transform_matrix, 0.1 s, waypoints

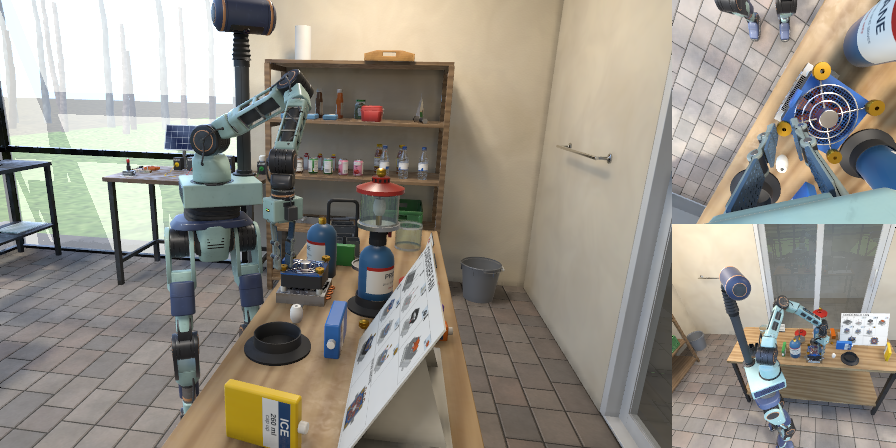R 502 129 123, 0 0 -100, -28 96 0, 24. Base. Camera 1715 -202 573, -90 36 -26, 37 93 3
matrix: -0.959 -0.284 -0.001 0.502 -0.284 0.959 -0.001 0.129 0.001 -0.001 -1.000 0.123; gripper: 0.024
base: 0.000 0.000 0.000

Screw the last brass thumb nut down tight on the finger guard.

matrix: -0.961 -0.278 -0.001 0.501 -0.278 0.961 -0.002 0.129 0.002 -0.001 -1.000 0.124; gripper: 0.013
